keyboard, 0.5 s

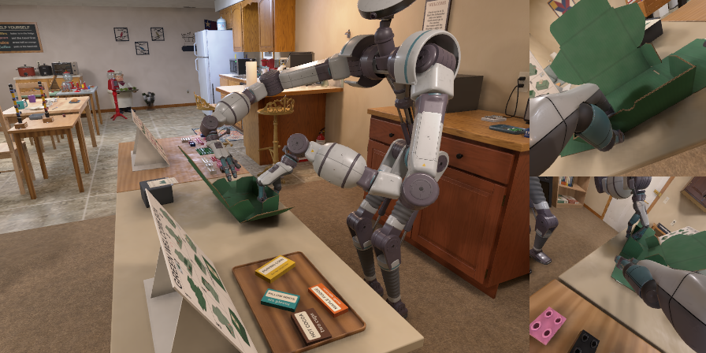R -213 569 1579, -1 100 -1, 43 -1 -90, 35, tips 73 128 92, 38 177 119, 6 189 126. L 5 565 1230, -2 100 1, 90 1 44, 0, tips 20 -44 153, 26 -61 153, 6 -63 152. Base. Camera 586, -1 35 94, 100 2 0

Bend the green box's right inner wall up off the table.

R> a35 f11 w71 L> a3 r43 s2 thumb 0 2 1
